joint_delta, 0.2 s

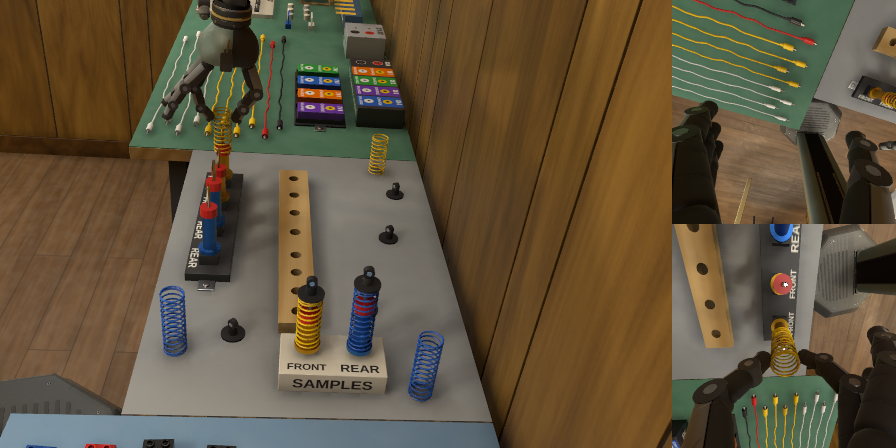R joints 109 5 -111 99 -67 21 11, 453 30 967, -8 0 -100, -99 12 8, 26, tips 0 -22 145, 23 87 140, 0 21 147, -23 90 139. L joints 140 49 -130 123 -74 26 -114, 445 276 1079, 0 0 -100, 0 -100 0, 126, tips 0 76 145, 23 -74 147, 0 -74 147, -23 -74 147. Torso joints 750. Base. Camera 312 -1001 1451, 27 79 -55, 96 -27 8

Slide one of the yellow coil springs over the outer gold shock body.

R484496491495508484499485t500506498i500500500m500492498r500504497 B500500500
